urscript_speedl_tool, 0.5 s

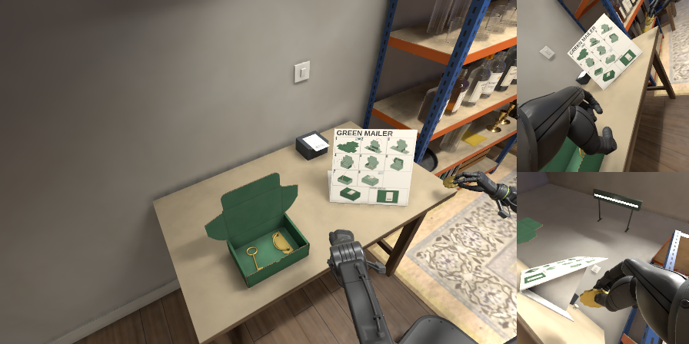R 699 801 738, -78 41 48, -35 -91 21, 1, tips 11 34 104, 21 45 106, 5 51 104, -8 34 48, -18 34 44. L 193 731 427, 3 99 13, -20 13 -97, 15, tips 14 -20 90, 14 -59 92, 5 -36 62, -9 -34 55, -18 -33 50. Base. Camera 1672, -5 68 73, 100 8 0

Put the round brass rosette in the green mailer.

speedl(in_tool([0.006, 0.005, 0.002, 0.02, 0.01, -0.02]), a=5) # right
rq_move(255) # right
set_thumb([0.002, 0.006, -0.002]) # right
set_index([-0.002, -0.002, -0.002]) # right
set_middle([0.000, -0.002, -0.002]) # right
set_ring([-0.002, 0.001, -0.001]) # right
set_little([0.000, 0.000, 0.000]) # right
speedl(in_tool([0.000, 0.000, 0.000, 0.00, 0.00, 0.00]), a=5) # left
rq_move(207) # left
set_thumb([0.000, 0.000, 0.000]) # left
set_index([0.000, 0.000, 0.000]) # left
set_middle([0.000, 0.000, 0.000]) # left
set_ring([0.000, 0.000, 0.000]) # left
set_little([0.000, 0.000, 0.000]) # left
set_base([0.000, 0.000, 0.000])
